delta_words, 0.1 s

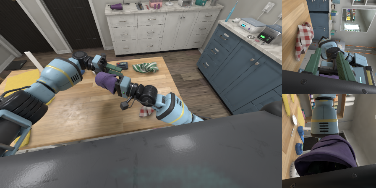R -165 320 294, -95 -13 29, 9 -98 -17, 19. L -109 350 380, 95 14 -27, 8 -97 -22, 34. Base. Head -10 55. Camera 1381, 0 82 57, 100 0 0

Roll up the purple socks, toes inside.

R right 0 open 1 L left 1 up 5 near 1 tipaway 3 cw 1 open 3 B500500500
